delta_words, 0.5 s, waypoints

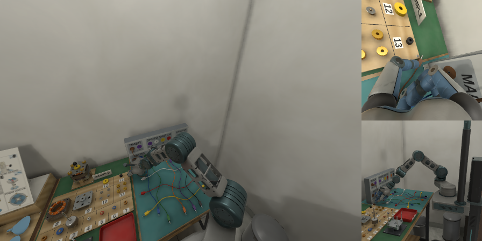R -331 723 555, -61 71 34, 48 0 88, 19, tips 0 -22 157, -23 0 94, 0 16 157, 18 0 122. Base. Camera 761, 0 51 86, 100 0 0

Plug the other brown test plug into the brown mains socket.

R left 12 down 16 away 9 ccw 1 open 5t500500500i499500504m500505500r507500487 B500500500
